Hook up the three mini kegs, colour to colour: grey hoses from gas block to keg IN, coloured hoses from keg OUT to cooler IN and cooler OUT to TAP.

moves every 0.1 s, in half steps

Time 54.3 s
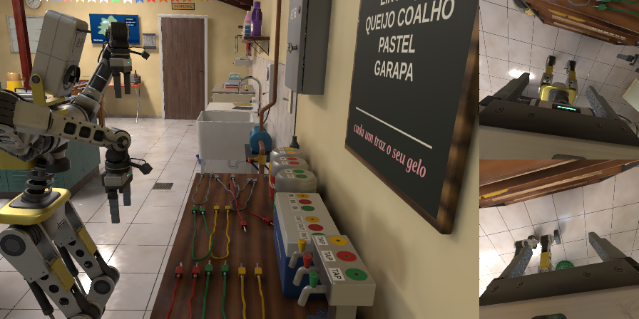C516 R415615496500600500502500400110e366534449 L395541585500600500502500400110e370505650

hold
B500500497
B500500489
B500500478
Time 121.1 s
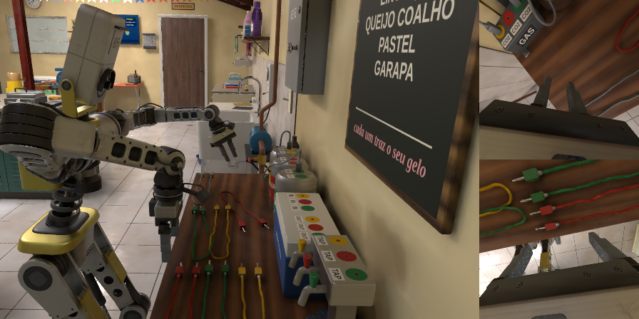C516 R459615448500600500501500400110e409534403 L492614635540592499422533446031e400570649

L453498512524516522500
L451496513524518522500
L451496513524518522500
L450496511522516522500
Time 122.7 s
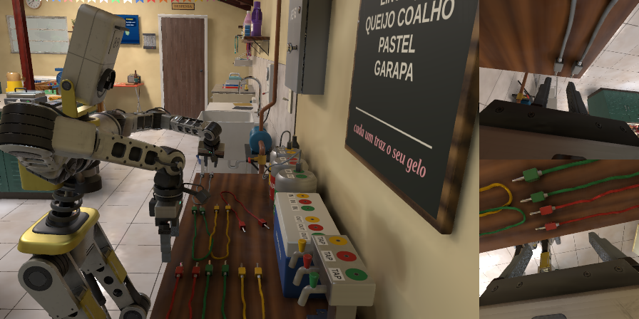C516 R459615448500600500501500400110e409534403 L470624643493582556401490503031e410574646

hold
L502502499500502500500
hold
hold
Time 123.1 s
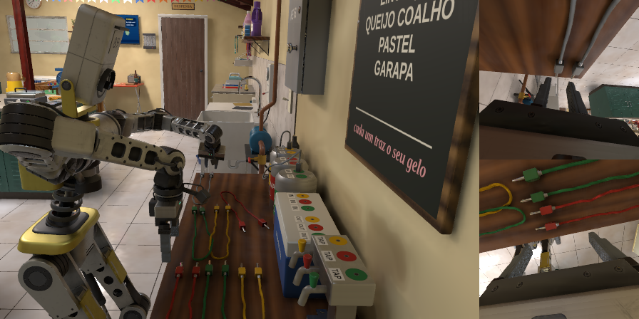C516 R459615448500600500501500400110e409534403 L470625643493581558401488504031e411574645

hold
L500510500
L500520500
L502532499
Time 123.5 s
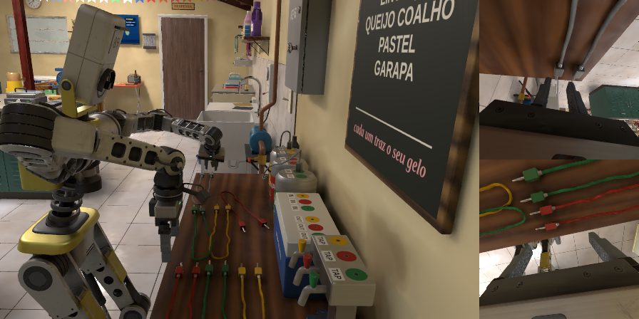C516 R459615448500600500501500400110e409534403 L470628643493581558401488504031e411575645

L502538499
L502534499500498500500
L501524497
L501512497
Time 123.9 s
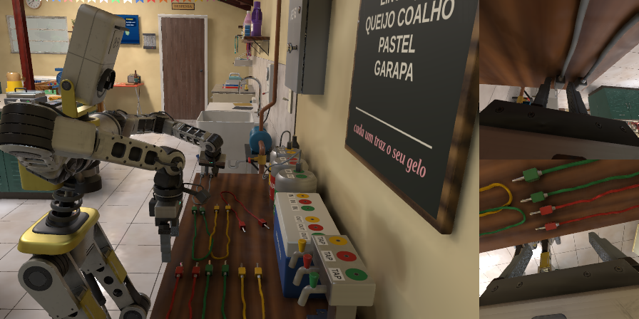C516 R459615448500600500501500400110e409534403 L471635643492581558401488503031e412577644

L500504500
hold
L500500500500500500469
hold
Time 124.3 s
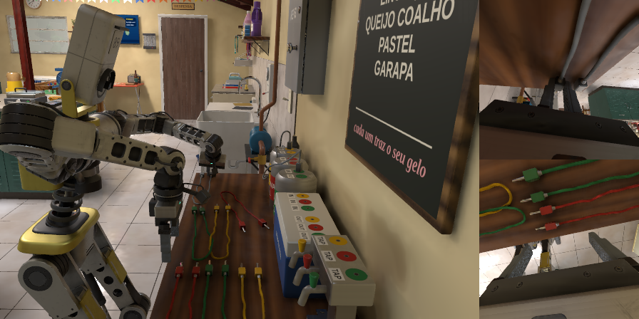C516 R459615448500600500501500400110e409534403 L471635643492581558401488503017e412577644

hold
hold
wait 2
L498488501
L496474500497498499500
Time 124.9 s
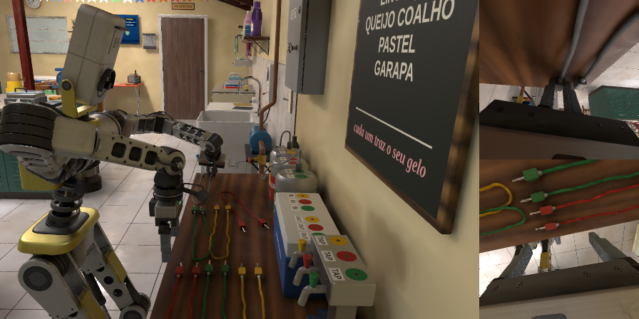C516 R459615448500600500501500400110e409534403 L470633643492581558401488503017e412577645

L493464499493494495500
L494460496490488489500
L504464496485482483500
L520474495481480480500
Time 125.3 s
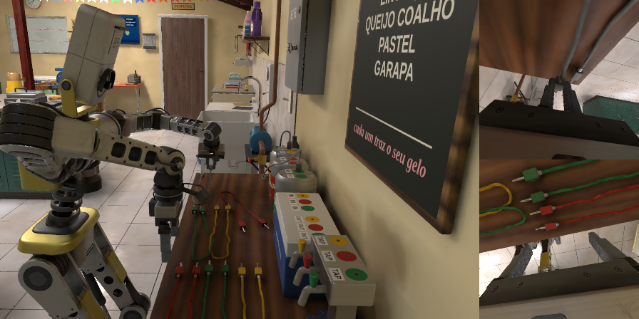C516 R459615448500600500501500400110e409534403 L471626642495587549400498493017e409574646

L533482495481478480500
L544486494480478478500
L548486494480478478500
L548486494480478478500
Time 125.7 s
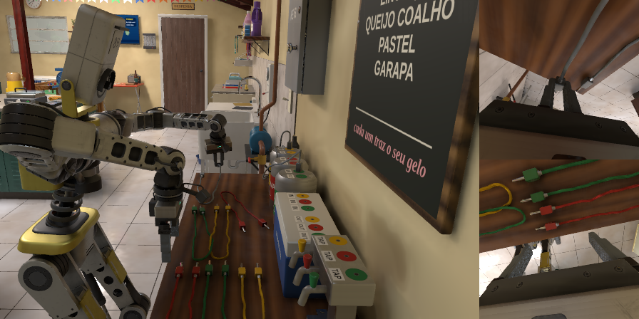C516 R459615448500600500501500400110e409534403 L480622641502594535404512476017e410574646

L548486494480478478500
L548486494482478478500
L548486494482480478500
L548486494480480478500
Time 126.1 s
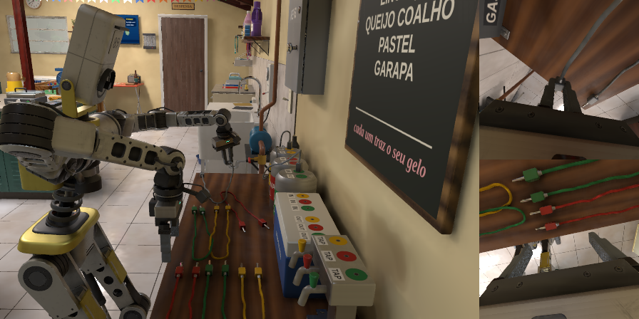C516 R459615448500600500501500400110e409534403 L491619639514597522412522458017e414574644

L548484494480478478500
L547484495480478478500
L548484494480478478500
L548484494481478480500e513496494
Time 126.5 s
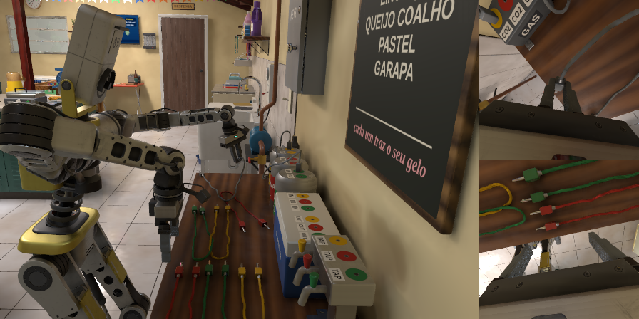C516 R459615448500600500501500400110e409534403 L502616638526596511425528440017e416575643

L548484494481480480500
L549484496482480478500
L547484497482478478500
L549482496480478478500
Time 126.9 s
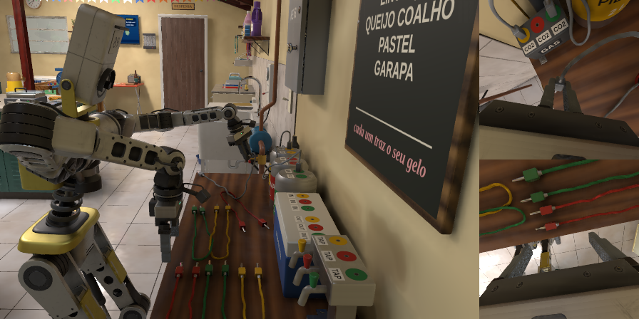C516 R459615448500600500501500400110e409534403 L513612637541591503441529424017e419575642

L549482496480478478500
L547484497480478478500
L549482496480478478500
L550482498480478478500
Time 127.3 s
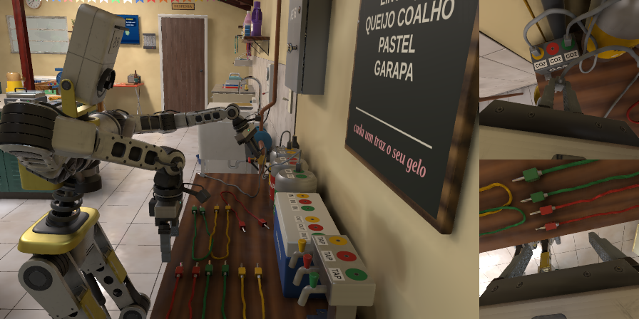C516 R459615448500600500501500400110e409534403 L524608636555584498460524412017e423576640

L548486498480478478500
L548490498482478478500
L548494498482478478500
L548496498480478478500
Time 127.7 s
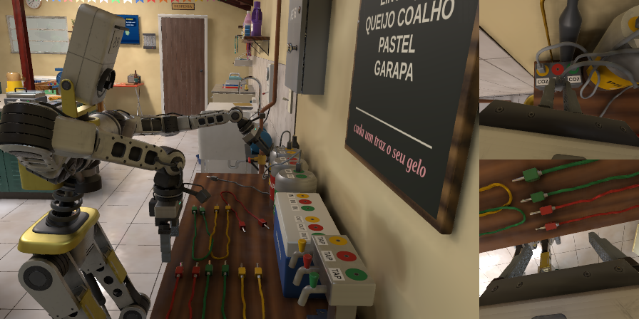C516 R459615448500600500501500400110e409534403 L535606636568573497479516404017e426579637

L549500500480478478500
L547504501480480478500
L543506501484482481500e518508487
L537504502486482485500
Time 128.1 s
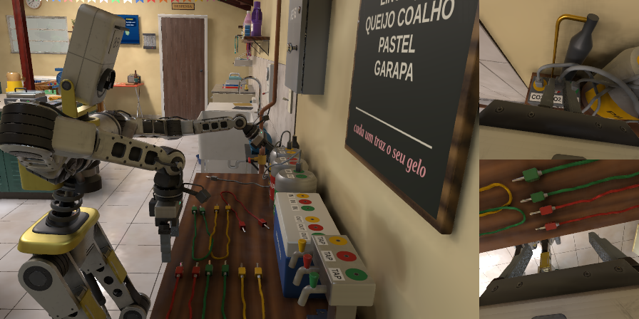C516 R459616448500600500501500400110e409534403 L545607636579562499495504400017e429581634

L527502500489488487500
L515502499494492492500
hold
L500500500
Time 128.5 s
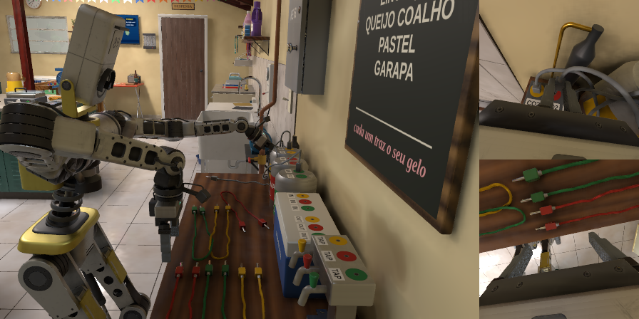C516 R459615448500600500501500400110e409534403 L548607636582557501501500400017e431583632

hold
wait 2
L502506504499500503500
L504514504500500504500
L503518501
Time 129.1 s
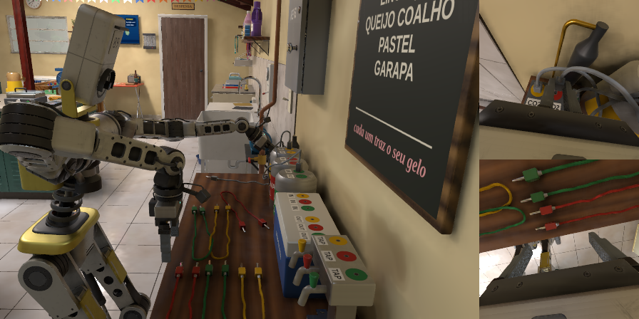C516 R459615448500600500501500400110e409534403 L548609637581559501501500400017e432583631

L502518499
L500518500
L500516500
L504512500
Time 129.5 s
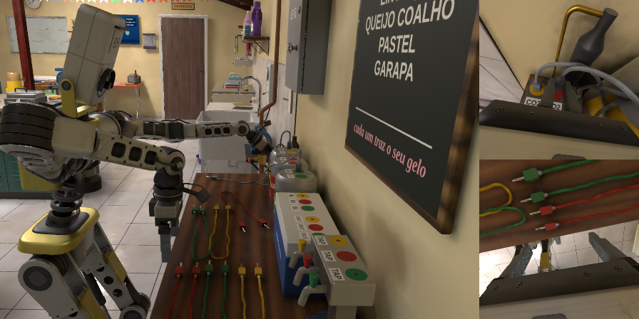C516 R459615448500600500501500400110e409534403 L549612637581558500501500400017e432584631

L510512502
L505512502500500504500
L504520503
L499532503502500504500
